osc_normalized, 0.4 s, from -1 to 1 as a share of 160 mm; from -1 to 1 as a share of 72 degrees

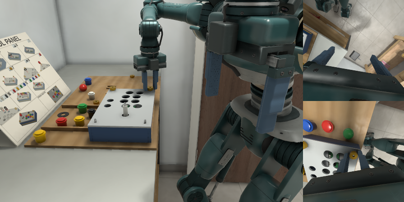R 289 -238 83, 0 0 -100, -100 -6 0, 29. L 335 290 256, 0 0 -100, 0 100 0, 110. Base. Camera 546 537 401, -29 -86 -42, -95 32 -1

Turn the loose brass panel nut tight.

[-0.001, -0.001, 0.000, 0.000, -0.001, 0.237, 0.48, 0.000, 0.000, 0.000, 0.000, 0.000, 0.000, -1.00, 0.000, 0.000, 0.000]
